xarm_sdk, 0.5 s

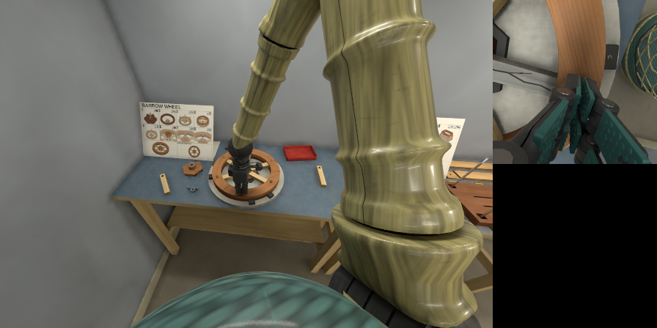R 565 -211 56, 0 0 -100, -86 51 0, 3. Base. Head -24 43. Camera 126 -35 646, 67 -30 -68, -41 -91 0
arm.set_servo_cartesian([565.1, -211.1, 56.2, -179.8, -0.1, -120.9])
arm.set_gripper_position(20)
base.move(0.0, 0.0, 0.0)
head.move(-24.3, 42.9)

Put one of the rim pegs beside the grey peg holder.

arm.set_servo_cartesian([565.2, -211.0, 101.2, -179.7, -0.1, -120.9])
arm.set_gripper_position(0)
